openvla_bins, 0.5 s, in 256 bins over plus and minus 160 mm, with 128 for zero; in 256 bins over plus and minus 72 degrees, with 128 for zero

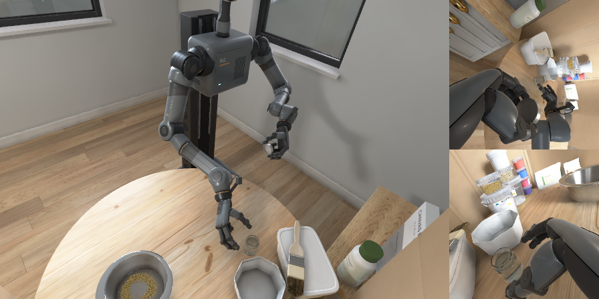R 59 303 876, 66 75 8, -56 56 -61, 78, tips 17 0 124, 28 94 125, 6 94 124, -13 40 67. L 186 -3 1034, -82 36 -44, -43 -90 5, 42, tips 17 -16 123, 26 -76 125, 6 -74 125, -14 -42 57. Camera 846, 8 -75 -65

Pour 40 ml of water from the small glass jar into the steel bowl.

144 147 129 128 128 128 205 128 128 128 128 128 128 128 128 128 128 128 128 128 128 128 128 128 128 72 128 128 128 128 128 128 128 128 128 128 128 128
